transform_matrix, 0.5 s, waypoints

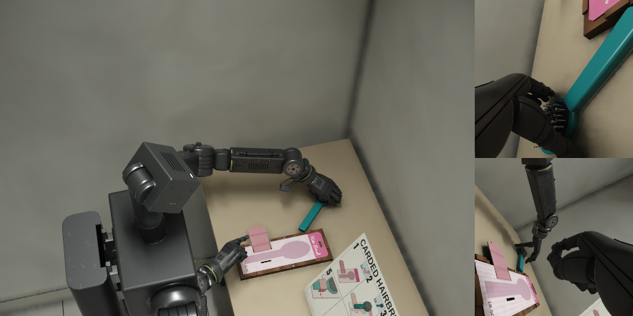R 291 120 105, 72 16 -67, 46 61 64, 0, tips 28 66 80, 24 89 104, 4 34 54, -8 31 50, -18 32 46. L 607 314 17, 26 21 -94, -68 73 -2, 81, tips 12 7 104, 18 -86 105, 3 -86 106, -11 -87 103, -23 -85 88. Base. Camera 75 -803 1762, 13 60 -79, 97 -23 -1
right matrix: -0.517 0.462 0.720 0.291 0.775 0.610 0.165 0.120 -0.363 0.643 -0.674 0.105; gripper: 0.000; thumb: 0.028 0.066 0.080; index: 0.024 0.089 0.104; middle: 0.004 0.034 0.054; ring: -0.008 0.031 0.050; little: -0.018 0.032 0.046
left matrix: -0.688 -0.679 0.257 0.607 -0.647 0.734 0.207 0.314 -0.330 -0.024 -0.944 0.017; gripper: 0.081; thumb: 0.012 0.007 0.104; index: 0.018 -0.086 0.105; middle: 0.003 -0.086 0.106; ring: -0.011 -0.087 0.103; little: -0.023 -0.085 0.088
base: 0.000 0.000 0.000

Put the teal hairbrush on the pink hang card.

right matrix: -0.517 0.462 0.721 0.291 0.775 0.609 0.165 0.120 -0.363 0.644 -0.673 0.106; thumb: 0.028 0.067 0.080; index: 0.024 0.092 0.102; middle: 0.004 0.033 0.055; ring: -0.008 0.032 0.049
left matrix: -0.687 -0.679 0.257 0.606 -0.647 0.734 0.209 0.314 -0.330 -0.023 -0.944 0.015; gripper: 0.072; thumb: 0.012 0.003 0.104; index: 0.018 -0.083 0.105; middle: 0.003 -0.082 0.106; ring: -0.011 -0.082 0.103; little: -0.023 -0.077 0.091
